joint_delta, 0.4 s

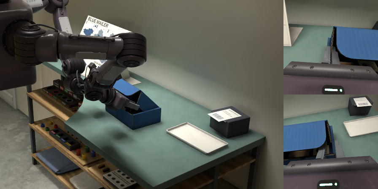R joints 90 31 -131 114 -16 -73 141, 529 -99 105, 86 -1 -50, -2 -100 -2, 22. L joints 95 11 -146 105 -24 -77 169, 557 97 93, 94 0 -34, 1 -100 0, 2. Torso joints 781. Base. Camera -409 -1536 901, 51 76 -40, 83 -55 3

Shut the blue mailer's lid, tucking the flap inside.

R616711565582345871239518 L499499498496503506502498 B500500500
